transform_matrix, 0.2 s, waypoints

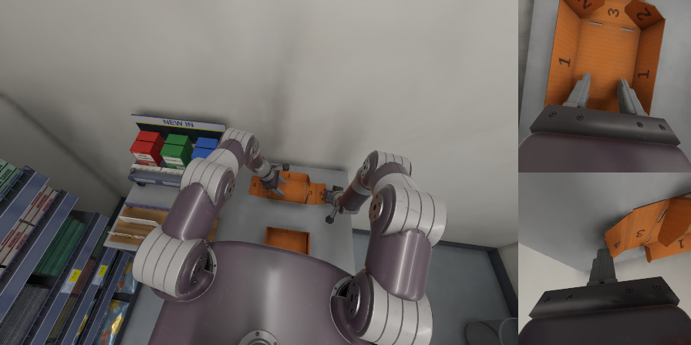R 516 -191 34, 59 12 -80, -5 99 11, 0. L 508 18 20, 7 -51 -85, -100 -5 -5, 50. Base. Camera 7 13 930, 52 11 -85, 21 -98 0
right matrix: -0.804 -0.046 0.593 0.516 0.030 0.993 0.118 -0.191 -0.594 0.113 -0.797 0.034; gripper: 0.000
left matrix: 0.018 -0.998 0.065 0.508 -0.856 -0.050 -0.515 0.018 0.517 -0.046 -0.855 0.020; gripper: 0.050
base: 0.000 0.000 0.000

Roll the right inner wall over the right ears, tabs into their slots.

right matrix: -0.807 -0.045 0.588 0.517 0.114 0.966 0.231 -0.186 -0.579 0.253 -0.775 0.038
left matrix: 0.011 -0.997 0.077 0.507 -0.858 -0.049 -0.511 0.017 0.513 -0.060 -0.856 0.010
